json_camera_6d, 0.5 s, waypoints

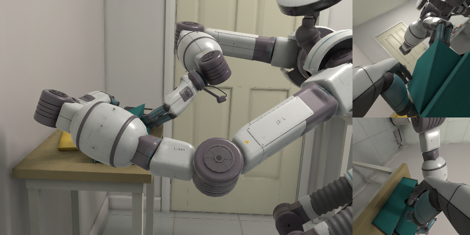R -78 4 1244, -76 41 51, -33 42 -84, 19, tips 21 39 153, 30 78 154, 6 78 155. L -223 20 1260, 11 57 82, -44 76 -47, 74, tips 21 -12 153, 30 -108 154, 6 -103 154. Base. Camera 431, 3 -97 -25
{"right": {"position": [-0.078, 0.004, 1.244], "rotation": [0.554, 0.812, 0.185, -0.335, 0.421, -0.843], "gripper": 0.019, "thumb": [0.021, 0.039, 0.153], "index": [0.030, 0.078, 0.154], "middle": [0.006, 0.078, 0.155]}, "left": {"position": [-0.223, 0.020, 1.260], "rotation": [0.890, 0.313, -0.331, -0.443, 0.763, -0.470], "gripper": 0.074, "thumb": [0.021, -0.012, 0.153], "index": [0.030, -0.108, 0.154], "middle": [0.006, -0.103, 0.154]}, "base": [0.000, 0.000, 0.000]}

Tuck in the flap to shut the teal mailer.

{"right": {"position": [-0.083, -0.011, 1.240], "rotation": [0.552, 0.813, 0.183, -0.337, 0.419, -0.843], "gripper": 0.020, "thumb": [0.021, 0.039, 0.153], "index": [0.030, 0.077, 0.154], "middle": [0.005, 0.081, 0.156]}, "left": {"position": [-0.223, 0.039, 1.266], "rotation": [0.889, 0.310, -0.337, -0.447, 0.751, -0.486], "gripper": 0.055, "thumb": [0.026, -0.014, 0.153], "index": [0.031, -0.090, 0.154], "middle": [0.006, -0.104, 0.154]}, "base": [0.000, 0.000, 0.000]}
